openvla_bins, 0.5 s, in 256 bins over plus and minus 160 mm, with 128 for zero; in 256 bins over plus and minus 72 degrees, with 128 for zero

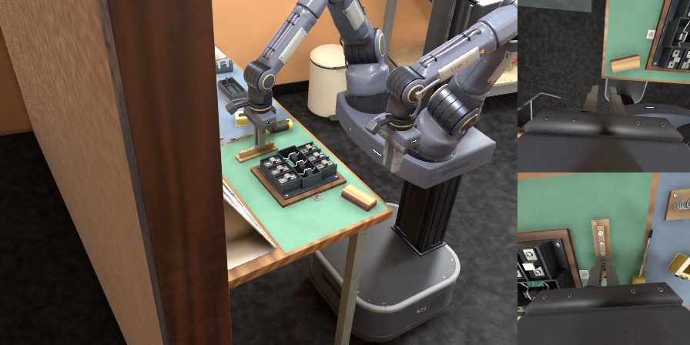R 3 -89 1686, 0 77 64, -49 -56 67, 8. L 326 -21 1405, 0 76 65, -47 -57 67, 20. Base. Camera 1915, 0 -77 -64

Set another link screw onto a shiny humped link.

132 105 106 128 128 128 0 128 128 128 128 128 128 47 128 128 128
